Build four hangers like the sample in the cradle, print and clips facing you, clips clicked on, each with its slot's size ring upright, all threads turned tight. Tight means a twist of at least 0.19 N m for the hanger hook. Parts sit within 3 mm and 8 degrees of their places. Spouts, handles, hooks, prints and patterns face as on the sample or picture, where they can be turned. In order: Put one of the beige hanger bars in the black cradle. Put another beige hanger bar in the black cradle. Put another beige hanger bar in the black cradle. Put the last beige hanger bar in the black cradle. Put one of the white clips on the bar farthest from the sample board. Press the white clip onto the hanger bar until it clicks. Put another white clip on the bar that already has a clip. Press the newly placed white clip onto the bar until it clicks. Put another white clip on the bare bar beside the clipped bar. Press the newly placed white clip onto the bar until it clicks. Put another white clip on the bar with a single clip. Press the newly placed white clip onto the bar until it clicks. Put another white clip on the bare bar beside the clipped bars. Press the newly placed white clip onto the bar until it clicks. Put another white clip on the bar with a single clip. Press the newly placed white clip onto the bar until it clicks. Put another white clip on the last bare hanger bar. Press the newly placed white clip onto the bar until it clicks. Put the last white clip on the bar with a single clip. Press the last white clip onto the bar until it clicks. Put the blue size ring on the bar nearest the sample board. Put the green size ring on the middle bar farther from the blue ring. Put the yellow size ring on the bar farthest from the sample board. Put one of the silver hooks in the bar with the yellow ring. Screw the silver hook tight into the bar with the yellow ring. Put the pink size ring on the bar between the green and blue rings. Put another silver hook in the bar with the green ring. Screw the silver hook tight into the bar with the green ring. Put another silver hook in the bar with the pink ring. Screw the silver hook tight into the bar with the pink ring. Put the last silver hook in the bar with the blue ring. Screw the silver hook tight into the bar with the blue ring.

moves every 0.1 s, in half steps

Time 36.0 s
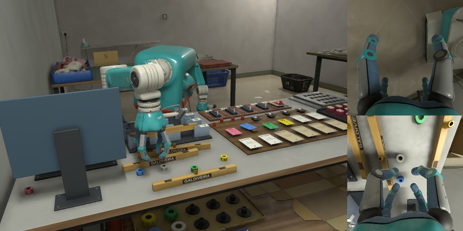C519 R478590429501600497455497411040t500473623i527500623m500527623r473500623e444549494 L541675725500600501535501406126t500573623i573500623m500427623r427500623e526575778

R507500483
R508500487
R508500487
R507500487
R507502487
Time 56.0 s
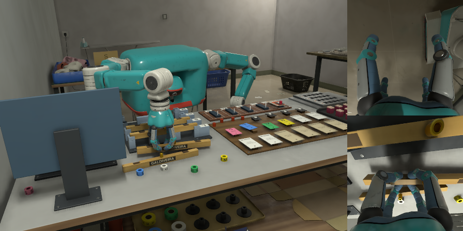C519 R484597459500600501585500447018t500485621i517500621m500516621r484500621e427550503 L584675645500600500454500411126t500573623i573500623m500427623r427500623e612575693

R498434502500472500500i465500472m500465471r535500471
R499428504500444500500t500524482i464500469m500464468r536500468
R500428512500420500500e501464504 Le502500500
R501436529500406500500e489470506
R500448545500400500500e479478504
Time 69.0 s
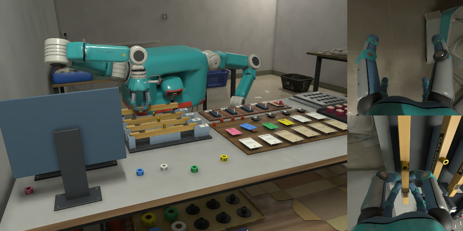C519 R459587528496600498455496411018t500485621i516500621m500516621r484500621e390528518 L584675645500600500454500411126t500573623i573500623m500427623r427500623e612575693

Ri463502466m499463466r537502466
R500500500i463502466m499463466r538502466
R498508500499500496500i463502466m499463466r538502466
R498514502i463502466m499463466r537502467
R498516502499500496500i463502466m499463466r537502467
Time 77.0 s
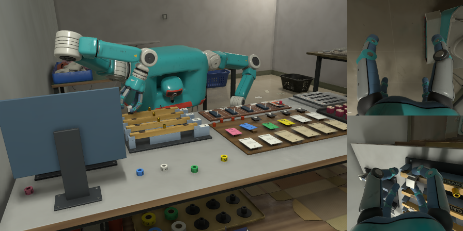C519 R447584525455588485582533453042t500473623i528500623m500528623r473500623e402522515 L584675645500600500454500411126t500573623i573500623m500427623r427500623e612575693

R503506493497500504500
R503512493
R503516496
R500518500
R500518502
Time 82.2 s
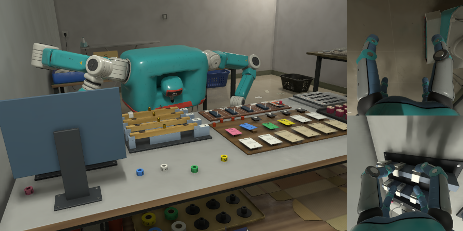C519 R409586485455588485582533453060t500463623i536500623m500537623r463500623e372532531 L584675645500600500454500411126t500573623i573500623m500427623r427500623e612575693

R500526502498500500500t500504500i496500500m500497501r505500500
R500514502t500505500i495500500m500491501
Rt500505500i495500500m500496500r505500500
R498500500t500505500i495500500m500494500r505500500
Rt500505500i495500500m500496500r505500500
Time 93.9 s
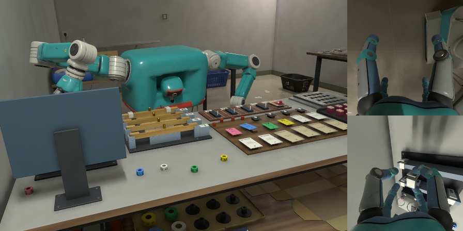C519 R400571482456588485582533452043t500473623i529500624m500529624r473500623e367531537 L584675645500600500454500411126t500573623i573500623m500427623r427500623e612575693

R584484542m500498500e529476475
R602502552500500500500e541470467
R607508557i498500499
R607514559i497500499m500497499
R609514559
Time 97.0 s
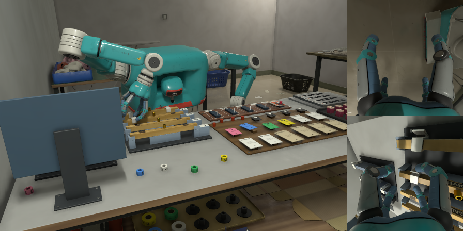C519 R453586508454587485581534452060t500464623i537500623m500537623r463500623e407520514 L584675645500600500454500411126t500573623i573500623m500427623r427500623e612575694

R499478484504500489500
R497490475508500479500
R497498473509498471500
R497504473507498475500
R498510477505500485500
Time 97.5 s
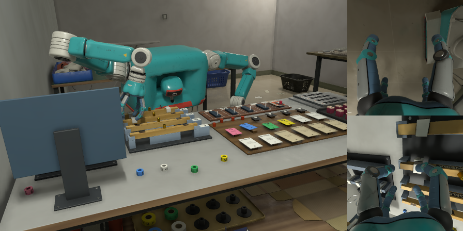C519 R452585501472595491587521455060t500464623i537500623m500537623r463500623e397522517 L584675645500600500454500411126t500573623i573500623m500427623r427500623e612575694

R499518486501500492500
R499526496
R498530502500500500500
R498536498e507504495
R497532493i505500504e507504495
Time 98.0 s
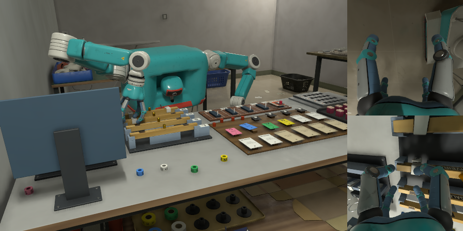C519 R453588501475597492588519456060t500464623i531500617m500537623r463500623e396524517 L584675646500600500454500411126t500573623i573500623m500427623r427500623e612575694

R496528491i508500506
Ri510500508
Ri511500508
R496522489i513500509
R494504489i515500509
R494482489i517500509
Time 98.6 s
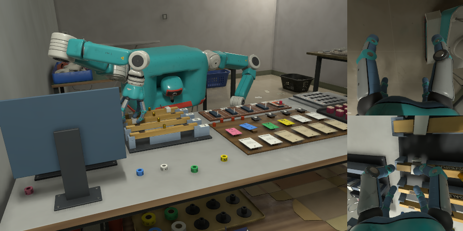C519 R453587501475597493588519456060t500464623i532500621m500537623r463500623e395523517 L584675646500600500454500411126t500573623i573500623m500427623r427500623e612575693

R489460492
R480442496
R448448486495500505500i498500498
R414470472496500509500i492500496
R389490463496500509500i492500496
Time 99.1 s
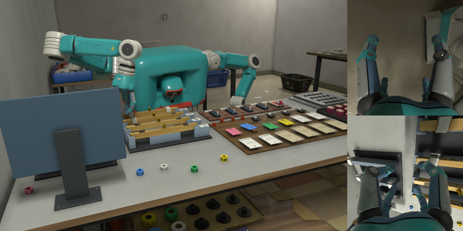C519 R445577497472596491587521455060t500464623i543500626m500537623r463500623e387523522 L584675645500600500454500411126t500573623i573500623m500427623r427500623e612575693

R379498461496500511500i495500498
R379500461496500511500
R378502459496500511500
R378502459496500511500
R377502461496500511500
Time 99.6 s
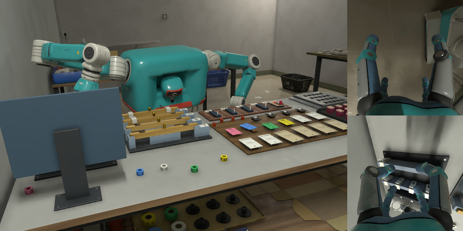C519 R409577485463592487584528454060t500464623i537500623m500537623r463500623e370530534 L584675645500600500454500411126t500573623i573500623m500427623r427500623e612575693

R383502462496500511500
R395504464496500511500
R416514472
R442524481497500504500
R469522490
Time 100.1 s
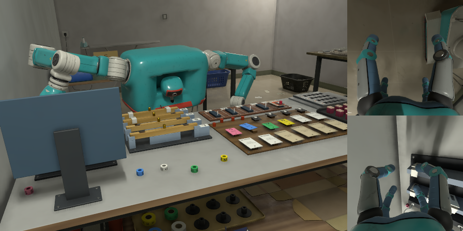C519 R384581477456589485582533453060t500464623i537500623m500537623r463500623e363533542 L584675645500600500454500411126t500573623i573500623m500427623r427500623e612575693

R490514498
R500506502
hold
hold
hold
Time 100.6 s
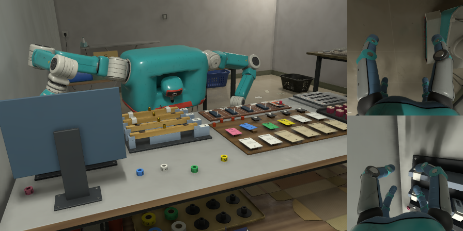C519 R383583476456588485582533453060t500464623i537500623m500537623r463500623e363533542 L584675645500600500454500411126t500573623i573500623m500427623r427500623e612575693

R500516500
R500532500
R500534500
R502524500t500504500i495500500m500495500r504500500
R502514500r505500500
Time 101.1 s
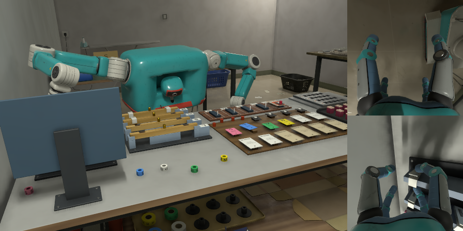C519 R383589476456588485582533453058t500464623i536500623m500536623r464500623e363534542 L584675645500600500454500411126t500573623i573500623m500427623r427500623e612575693

R500506500t500504500i495500500m500495500r505500500
Rt500504500i495500500m500495500r505500500
Rt500504500i495500500m500495500r505500500
Rt500504500r504500500
Rt500507498i488500496m500488496r511500496
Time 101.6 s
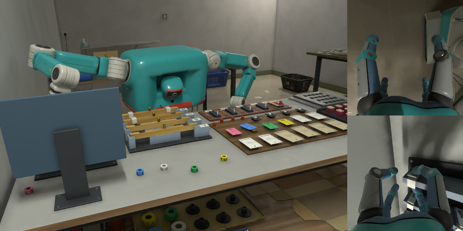C519 R383591476456588485582533453044t500471623i529500623m500529623r471500623e363534542 L584675645500600500454500411126t500573623i573500623m500427623r427500623e612575693

R500494502t500515494i476500489m500476489r523500490
R500480502t500518492i471500485m500471485r526500487
R500462500t500495503i501500501m500501501r492500504
R500442500
R502428502t500488505i502500501m500502501
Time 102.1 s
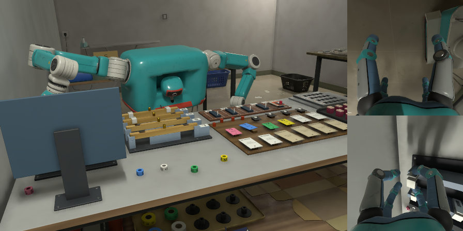C519 R383581476456588485582533453040t500475623i528500623m500528624r478500622e363533542 L584675645500600500454500411126t500573623i573500623m500427623r427500623e612575693

R513426507
R530436514m500499500
R564458528i499500500
R596480542i498500500m500498500
R613494548
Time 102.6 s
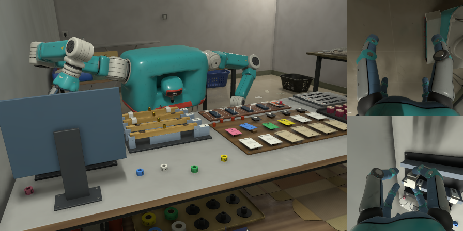C519 R399570483456588484582533453042t500473623i529500624m500529624r473500623e366531539 L584675645500600500454500411126t500573623i573500623m500427623r427500623e612575693

R617498550m500497499
R617500550i498500499e556476449
R616500552i497500499
R618498553
R616500552m500497499
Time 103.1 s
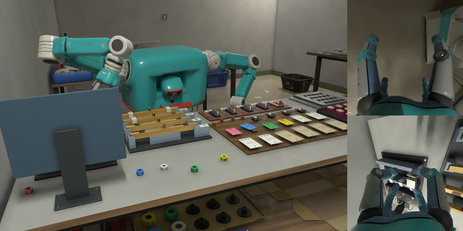C519 R431571497455588484582533453042t500473623i528500623m500528623r473500623e382525525 L584675645500600500454500411126t500573623i573500623m500427623r427500623e612575693

R617500550i497500499e597456459
R619500551e608434476
R617496550e614434487
R614498552i496500499e616456487
R615500550e618476488
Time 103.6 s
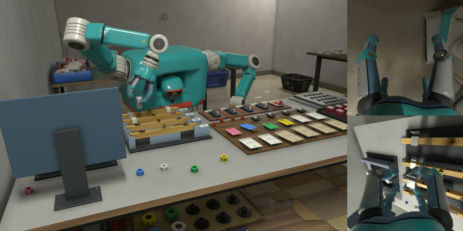C519 R462571511455588485582533453042t500473623i528500623m500528623r473500623e411512518 L584675645500600500454500411126t500573623i573500623m500427623r427500623e612575694

R615500550m500497499e619484494
R617502550e622490502
R611508549e616498510
R579532533
R542554514i496500499m500496499
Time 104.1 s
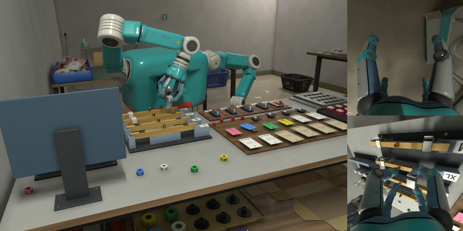C519 R488576522455588485582533453042t500473623i528500623m500528623r473500623e441511518 L584675645500600500454500411126t500573623i573500623m500427623r427500623e612575693

R516556499
R505542495
R500522498
R498508500
hold
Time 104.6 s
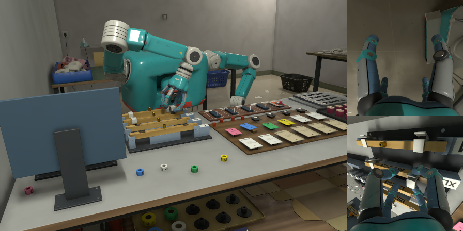C519 R490585521456588485582533453041t500473623i528500623m500528623r473500623e445516516 L584675645500600500454500411126t500573623i573500623m500427623r427500623e612575693

Ri495500499
hold
hold
Rm500495499
R500502500
R501508496498500502500
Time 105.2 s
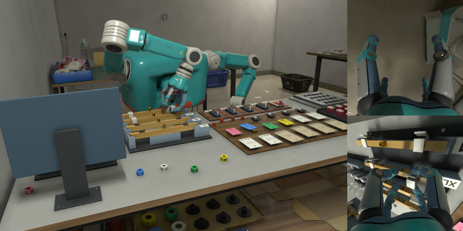C519 R490585521456588485582533453041t500473623i527500623m500528623r473500623e445516516 L584675645500600500454500411126t500573623i573500623m500427623r427500623e612575693

R501514494
R500516498498500502500m500495498
R500516502
R500516502i495500498
R500512502t500492500i504500499m500504499r492500500
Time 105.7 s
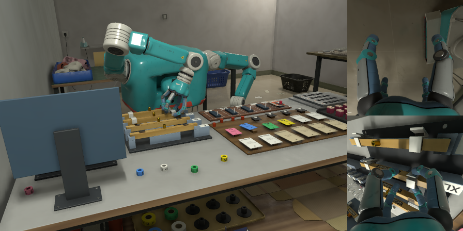C519 R490589520455588483581533452041t500473623i528500623m500527623r473500623e447518515 L584675645500600500454500411126t500573623i573500623m500427623r427500623e612575693

Rt500490500i507500499m500508499r490500500
R500500502i508500499m500509500
Ri507500500
R500496502i504500501
R498492502
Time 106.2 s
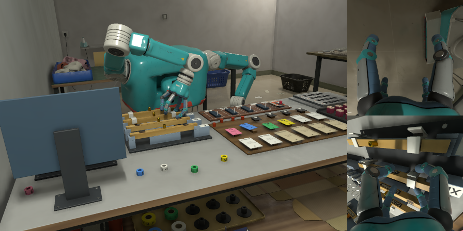C519 R490590520455588483581533452060t500463623i536500623m500536623r464500623e447519515 L584675645500600500454500411126t500573623i573500623m500427623r427500623e612575693

R498482502
R500468502e494480509
R500464498501500496500
R498472487501500492500
R496484479505500485500
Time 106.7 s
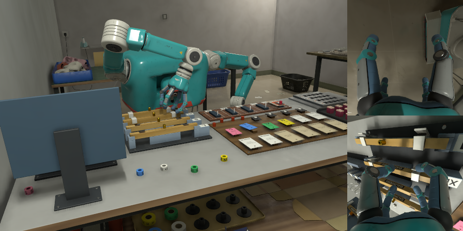C519 R490584519457589484582531453060t500463623i537500623m500537623r463500623e444515516 L584675645500600500454500411126t500573623i573500623m500427623r427500623e612575693

R497492473511500476500
R497500473511500476500
R497508475508500481500
R499514484504500489500
R499522494
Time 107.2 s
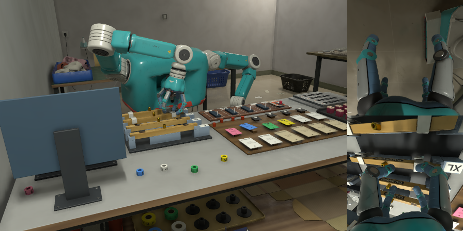C519 R490586513473596491587520454060t500463623i537500623m500537623r463500623e433518513 L584675645500600500454500411126t500573623i573500623m500427623r427500623e612575693

R500526498
R498534498
R497534493
R496530491i505500504
Ri507500506
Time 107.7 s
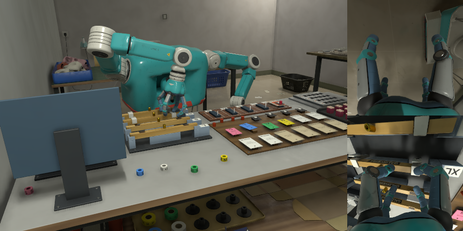C519 R490588514475597493588519456060t500463623i532500618m500537623r463500623e433520512 L584675646500600500454500411126t500573623i573500623m500427623r427500623e612575693

Ri509500507
Ri510500508
R496514487i512500509
R496492487i513500509
R492470488i514500507e498480510
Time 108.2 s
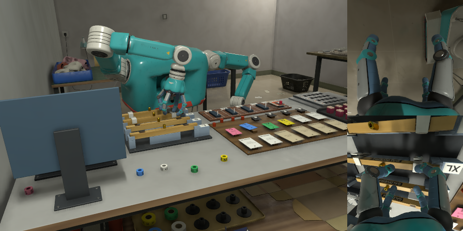C519 R490586513475597493587519455060t500463623i537500625m500537623r463500623e432519512 L584675645500600500454500411126t500573623i573500623m500427623r427500623e612575693

R488450490i512500504e491470515
R469442482495500503500i502500500
R437458458495500505500i494500497
R410482436496500509500i492500496
R399496430496500511500
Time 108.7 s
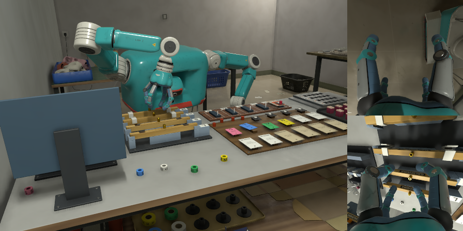C519 R475577502470595490586522454060t500463623i538500624m500537623r463500623e421516514 L584675645500600500454500411126t500573623i573500623m500427623r427500623e612575693

R396500428496500511500e426512506
R396500428496500511500e429512509
R394500427496500511500e433516510
R394502427496500511500e439516511
R396504428496500511500e447516512
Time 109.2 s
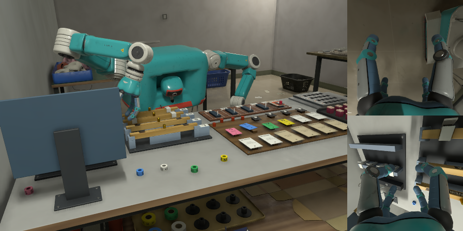C519 R449577484462591487584529454060t500463623i537500623m500537623r463500623e402520516 L584675645500600500454500411126t500573623i573500623m500427623r427500623e612575693

R403504431496500511500
R417510442496500509500
R439520458
R462522475
R483518491
